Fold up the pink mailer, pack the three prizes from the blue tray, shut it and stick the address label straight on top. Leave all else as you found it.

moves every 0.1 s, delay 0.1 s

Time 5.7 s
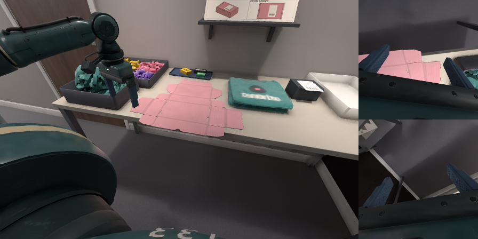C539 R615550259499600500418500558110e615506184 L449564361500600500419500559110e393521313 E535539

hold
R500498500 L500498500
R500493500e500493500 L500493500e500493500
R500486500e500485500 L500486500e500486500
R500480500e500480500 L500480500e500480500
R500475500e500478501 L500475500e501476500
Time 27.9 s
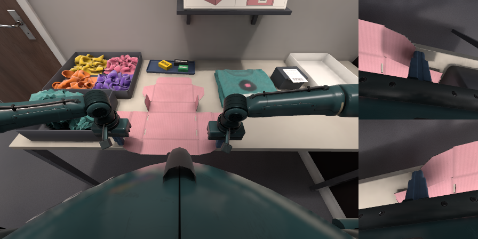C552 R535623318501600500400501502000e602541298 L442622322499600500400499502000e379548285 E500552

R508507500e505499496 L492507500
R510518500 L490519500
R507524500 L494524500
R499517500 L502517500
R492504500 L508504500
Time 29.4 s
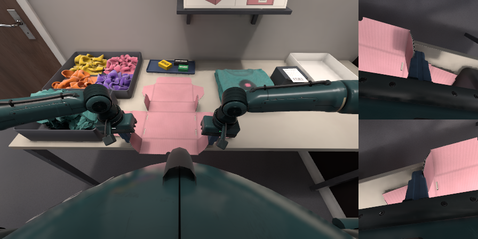C552 R524619318483599500401483502000e603542297 L453618321517598500402517502000e379549285 E500552

R478501500500500513500e502509497 L522501500500499487500
R479505501500500510500 L521506500500500490500
R480510500500500506500 L520510500500501494500
R483513500 L518513500500500498500
R485516500500500496500 L515516500500500503500
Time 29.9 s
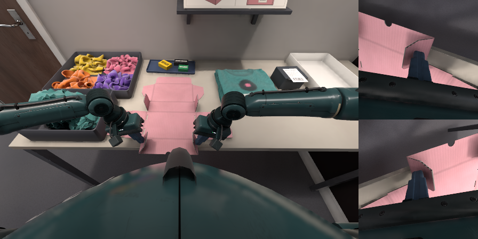C552 R512621318466594500406466502000e600547299 L464620321534594499406534502000e382553287 E500552

R488517501500500492500 L512517500500500508500
R492515500500500489500 L508515500500500511500
R496511500500500488500 L504511500500500512500
R498506500500500492500 L501506500500500508500
L500502500
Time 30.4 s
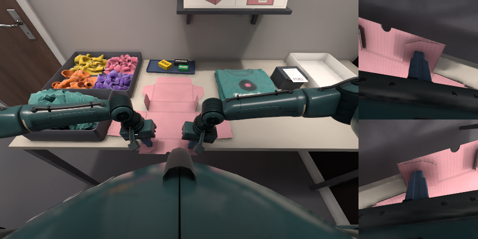C552 R508628318482598500402482501000e588549306 L469627321518598500402518502000e391556295 E500552

R503493500500500502500 L497494500500500498500
R507484500500500503500 L493485500500500497500
R514479500500500499500e514484496 L486478500500500501500
R520478499500500494500e508479499 L480478500500500507500
R527483500500500488500 L473483500500500512500
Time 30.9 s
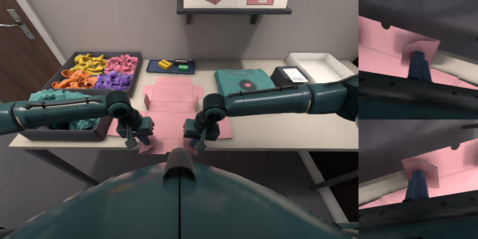C552 R512622318483599500401483502000e593543304 L465620321517599500401517502000e387552293 E500552

R530489498500501484500 L470488501500500515500
R524497488499501489500 L472494507500501511500
R515503478499500496500 L477500515500504505500
R507505472 L488503522500512501500
R499502472 L498503526500521500510e507494509
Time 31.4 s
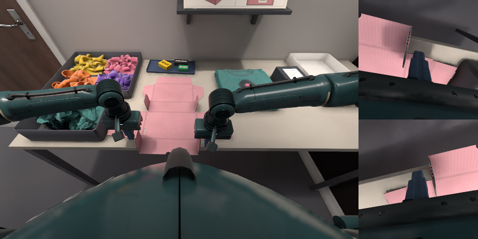C552 R524618312500600500400500502000e596540303 L451617326500600500400500507000e385548292 E500552

R488497482 L503502528500525500507
R480493493 L506502527500526500518
R484495499 L511503525500526500500
L516504522500526500529
L522504516500526500500
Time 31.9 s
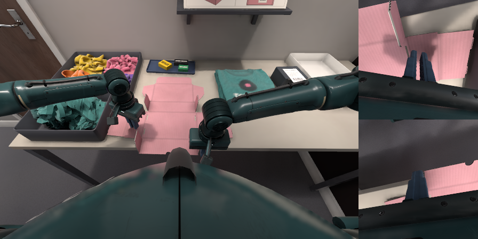C552 R518617306500600500400500502000e591541306 L455618340500600500414500551017e394547300 E500552

L526504511501526500525
L527503507501525500500
L527503505500526500522
L527503505500526500500e523499512
L527504505500525500520e523499511
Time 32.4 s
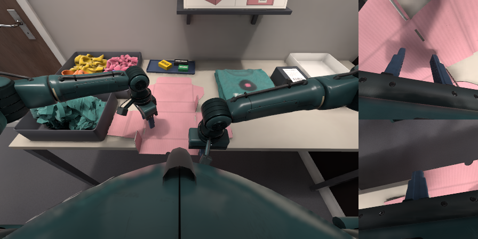C552 R518617306500600500400500502000e591541306 L469620344500600500448500585060e407549307 E500552

L527504504500525500500e524501510
L528504504500526499519e524502509
L528503504500526499500
L525503504500523500500
L516502502501515500500
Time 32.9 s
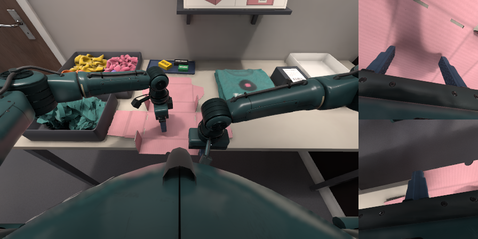C552 R518617306500600500400500502000e591541306 L484622347500600499493501600089e420549312 E500552

hold
L500500500
hold
R500500501 L500502501
R499500502 L499511501
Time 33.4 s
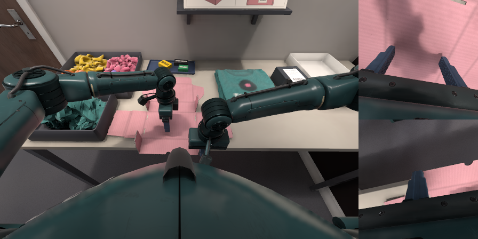C552 R518617306500600500400500502000e591541306 L486622347500600500502500600089e421550312 E500552

R499500504 L498520502
R499501505 L498522501
R499501506 L499518501
R499499508 L500513500
R499498513e498493502
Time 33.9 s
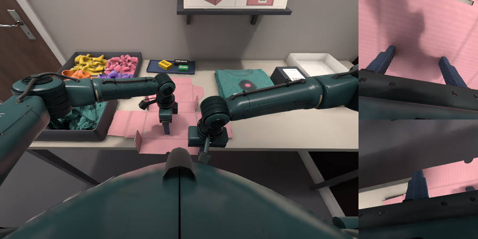C551 R518617308500600500400500502000e590541307 L486629348500600500502500600090e423554312 E500552

R498494519e496491503
R498490522
R499489528
R501492532
R501497534
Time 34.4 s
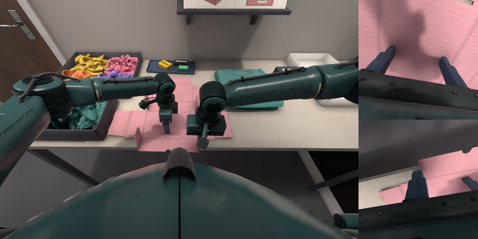C551 R516612318499600499400499502000e589537308 L486629349500600500502500600089e423553313 E500552

R502503536
R502509535
R502515531
R502518526500500499500
R503520521
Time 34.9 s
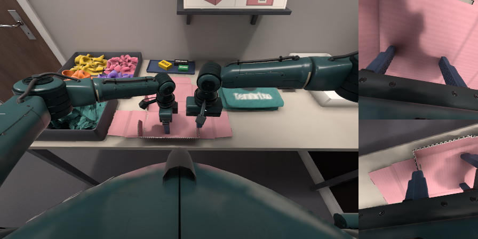C551 R517611333499600500400499502000e586537309 L486629349500600500502500600089e423553313 E500552

R503519513
R503513508
R503495510e496494502
R502477518500500499500e497484502
R502475535506500500500e496485502
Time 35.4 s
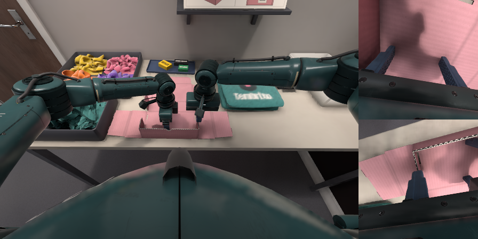C551 R518611343500600500400500502000e583536310 L486629348500600500502500600089e423553312 E500552

R501489546511500500500e492494503
R501499553514500500500e487499505
R502502554514500500500 Le502504500
R502501554514500500500
R502505552514500499500
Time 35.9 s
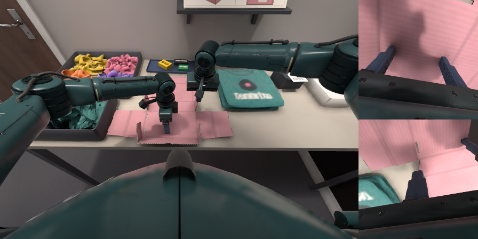C551 R518606365500598518400500502000e578534312 L486628348500600500502500600089e423553312 E500552

R501519543509500499500
R501531529
R501524509
R500509492
R498498483
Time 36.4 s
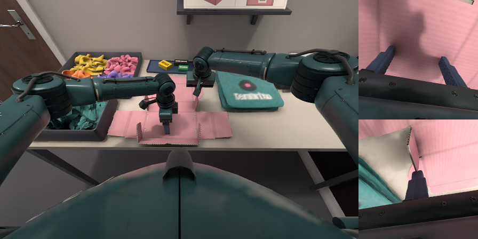C551 R519615382501595531400500502000e571541314 L486629348500600500502500600089e423553312 E500552

R497495478
R497496474e514491497
R498498470e514490497
R499503467
R499507467
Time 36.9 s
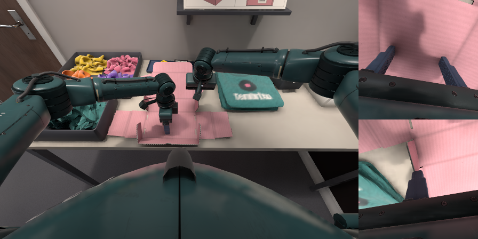C551 R518609371501594534400500502000e578535312 L486628348500600500502500600089e423553313 E500552

R500511468
R500514470
R500517473
R500517478
R500516483498500500500
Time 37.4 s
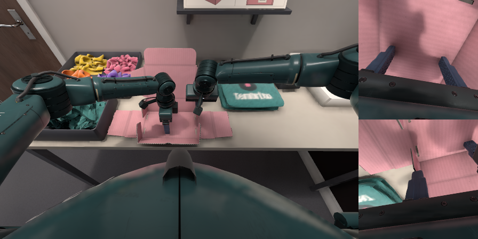C551 R517612356501595533400500502000e583537310 L486628348500600500502500600089e423553313 E500552

R500513488
R501509494
R501507497
hold
hold
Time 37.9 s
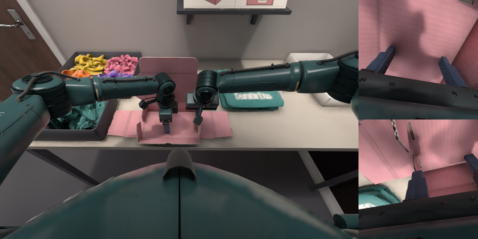C551 R517615352501595532400500502000e584538310 L486628348500600500502500600089e423553313 E500552

L498494496500500500485
L495475493500500500470
L493459492505500500500
L490458488508500500472e476475497
R501505500 L483466482509500500500e469477492
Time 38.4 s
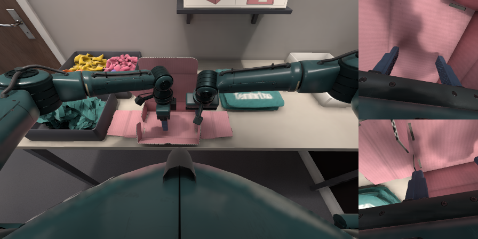C551 R517615351501595532400500502000e584538309 L483616345500600504502496600066e414545311 E500552

L474475476509500500500
L467482475508500500500
L464487480508500500500
L462496488
L463505496
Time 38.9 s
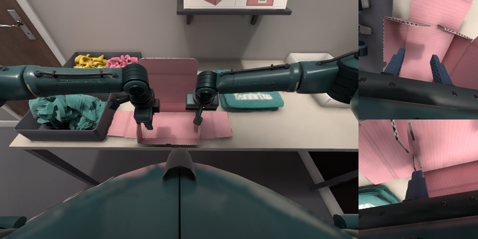C551 R517616352501595532400500502000e584538310 L467605334501598521501479598052e393540301 E500552

L476509500
L492509501
L500509502
L500509503
L499508507
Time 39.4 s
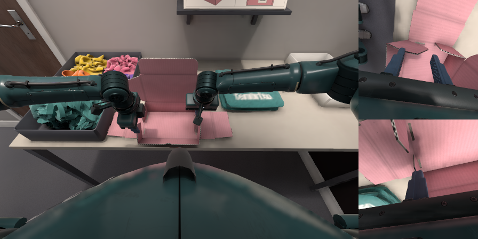C551 R517616352501595532400500502000e584538310 L459608334501598521502479598052e389541298 E500552

L499509512
L499509515
L499510517e506500505
L499511520
L499513521
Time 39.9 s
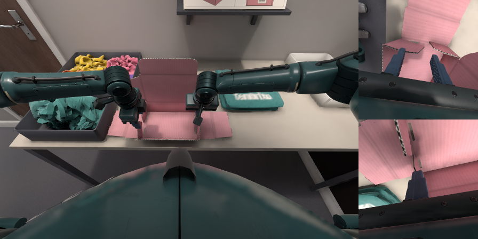C551 R517616352501595532400500502000e584539310 L459609341501598520502480598051e392540300 E500552

L499515519
L499517516499500501500
L498518510489499501500
R502502500 L499518503480500500494
R507487497496500500500 L501515500484500500500
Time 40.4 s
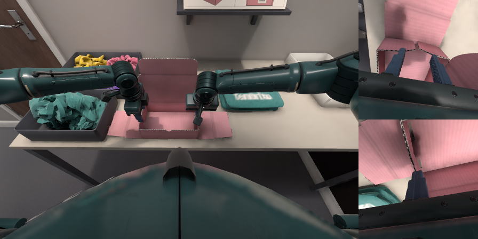C551 R517616352501595532400500502000e584538310 L459613349500600509501491600050e399543305 E500552

R514472494493500500500e516481494 L502512501
R529479493491500500500e525484489 L502511501500500500500
R543498493488500500500e531494484
R550510495487500500500 L502511501
R551512497487500500500 L502510501500500500510
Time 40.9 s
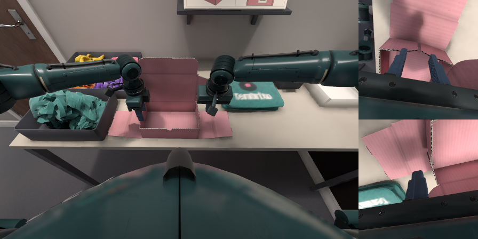C551 R532608348500599517400500502000e597533303 L460613349500600500501500600044e401543306 E500552

R548517499488500500500 L501509501
R545523501490499500500 L500508501
R535532503494499500500
R523538503e502515497
R511536502e497513501
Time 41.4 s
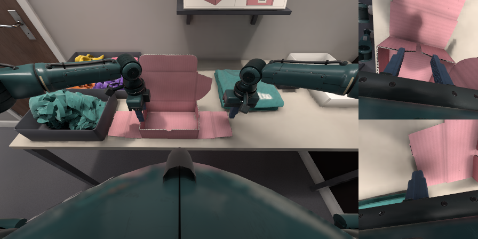C551 R555621347499600500400499501000e604540297 L460613349499600501501499600053e401542306 E500552

R502527502e495509503
R497515502e495507503
R494503501e497503502
R494490501e499494502
R494480501
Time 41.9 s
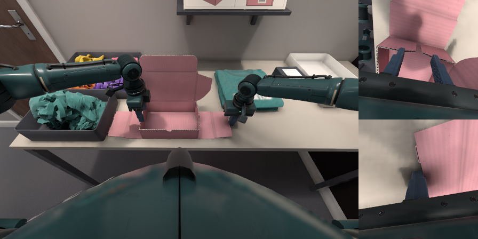C551 R555630347500600500400500501000e602542298 L460613349499600501501499600053e401543306 E500552

R489472501
R484469501
R478469501500500502500
R474470501500500505513
R474474501500500507500
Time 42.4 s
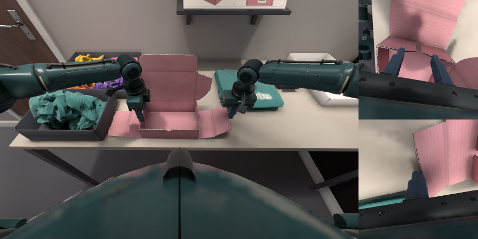C551 R548614348499600501400499501000e602535299 L460613349499600501501499600053e401542306 E500552

R477480501499500509527
R479486501500500511500
R482491501500500511525
R485495501500500511500
R487499501500500510521
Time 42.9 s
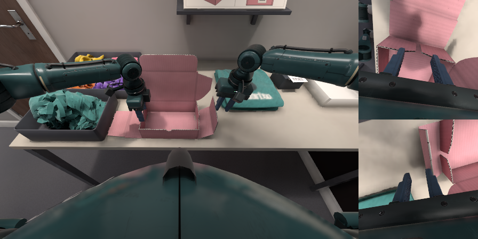C551 R538605348481598501402481501039e603536298 L460613349500600501501499600053e401542306 E500552

R488502501500500510500e503505497
R486504501499500510519e502504498
R482508501500499513500
R477512502500499516514
R475516502500500518500
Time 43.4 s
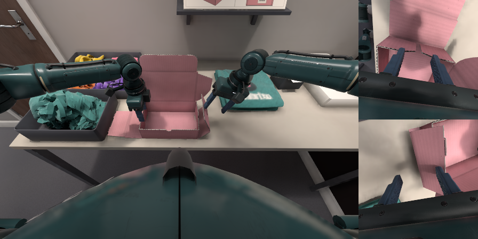C551 R529606348460592501408460501073e605541297 L460613349500600501501499600053e401542306 E500552

R475518502500500517495
R477517502500500511500
R478514502500500504483 L499511500498500499495
R477510501500500495500 L499512500
R480508501500500487488 L499511500499500500500
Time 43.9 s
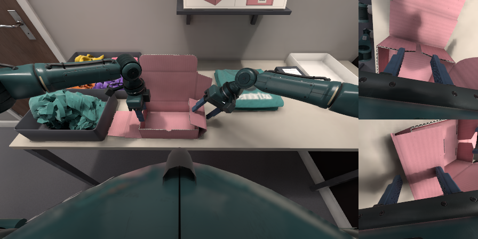C551 R517614348443582501418443501059e600549299 L460613349500600501501499600047e400543306 E500552

R487509501501501483500
R494512501503502480494e476482518
R499511501508503480500e479481515
R500510500513504481496e481484512
R501511500516504483500e482489510
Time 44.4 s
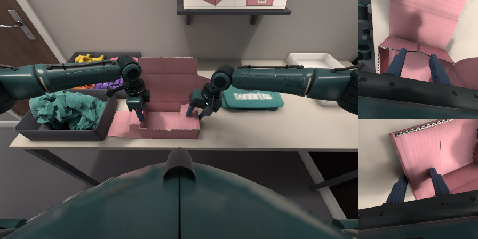C551 R512618348473596511404473501044e588540308 L460613349500600501501499600047e400543306 E500552

R501511500517504485496
R502513500517503487500
R501515500517502490496
R501516500517501493500
R501516500515500495490
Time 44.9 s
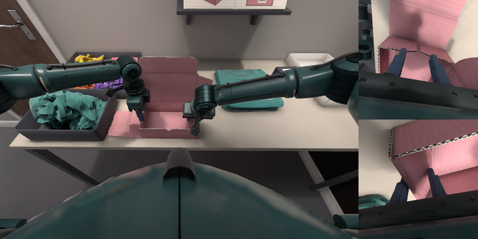C551 R513622348498590544400497501037e581541311 L460613349500600501501499600047e400543306 E500552

R503513501508500497493
R502511500502500500490e499503500
R505507501499500501490e503499499
R508502501499500501490
R508499501499500499490
